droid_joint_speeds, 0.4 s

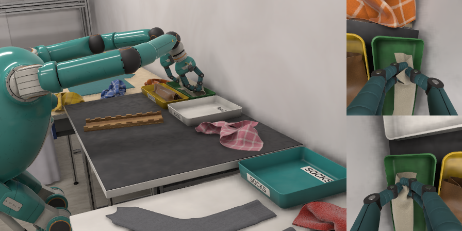R joints 122 40 -76 57 77 -77 -135, 748 -91 53, 41 0 -91, -91 0 -41, 0, tips 0 -10 145, 12 -1 145, -12 5 147. L joints 121 42 -74 57 77 -77 -136, 750 109 55, 41 0 -91, 91 0 41, 0, tips 0 9 145, 12 -1 146, -12 -5 147. Torso joints 330. Base. Camera 67 -1730 498, 31 90 -30, 93 -35 -8

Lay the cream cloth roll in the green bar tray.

[-0.02, -0.07, 0.00, -0.14, 0.01, 0.01, -0.08, 1.00, 0.000, 0.000, 0.000, 0.000, 0.000, 0.000, 0.000, 0.000, 0.000, -0.02, -0.06, 0.01, -0.12, 0.02, 0.02, -0.07, 1.00, 0.000, 0.000, 0.000, 0.000, 0.000, 0.000, 0.000, 0.000, 0.000, 0.000, 0.000, 0.000, 0.000]
